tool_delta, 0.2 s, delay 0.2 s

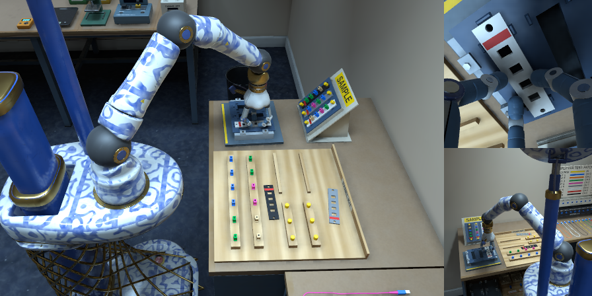R 112 900 1019, 0 100 -1, 83 0 56, 27, tips 0 -21 145, 21 12 147, -18 7 145. Base. Camera 962, -1 71 70, 100 1 0

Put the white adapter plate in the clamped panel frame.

R500500501500500500505t500494501i502501500m496505501 B500500500
